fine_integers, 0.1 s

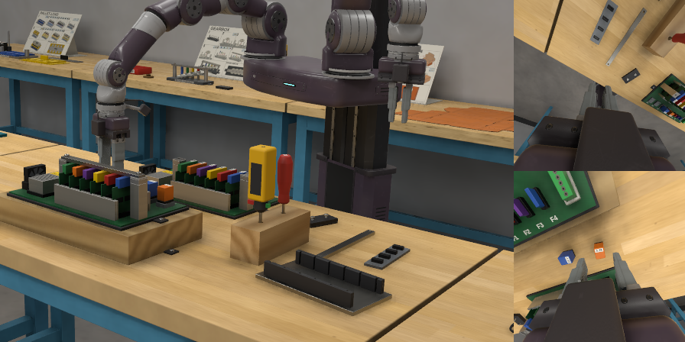R 577 -69 949, 0 0 -100, 14 -99 0, 50. L 155 475 1135, 0 0 -100, 67 -75 0, 16. Base. Camera 1322 1680 1415, -54 -81 -24, -83 55 4
57686,-6876,94941,-31322,-2260,-4,4979,15540,47540,113466,-29336,-11197,-79,1586,0,0,0

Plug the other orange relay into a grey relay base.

57532,-6973,92549,-31316,-2303,-22,4975,15546,47540,113466,-29346,-11202,-75,1586,9,-3,4
